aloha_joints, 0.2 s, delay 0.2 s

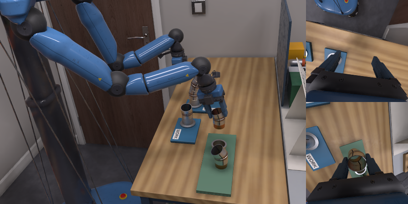R joints -19 37 63 -2 -85 117, 675 -24 144, 26 5 -96, 96 -15 25, 52. L joints 20 9 104 0 -113 -20, 457 349 122, 0 0 -100, 0 100 0, 94. Torso joints 806. Base. Camera 747 -1130 873, -25 83 -51, 97 22 -12
[0.341, 0.156, 1.809, 0.000, -1.965, -0.341, 1.00, -0.326, 0.642, 1.102, -0.037, -1.475, 2.038, 0.55, 0.806, 0.000, 0.000, 0.000]

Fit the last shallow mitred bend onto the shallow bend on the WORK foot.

[0.341, 0.155, 1.811, 0.000, -1.965, -0.341, 1.00, -0.322, 0.593, 1.286, 0.049, -1.596, 1.752, 0.41, 0.806, 0.000, 0.000, 0.000]
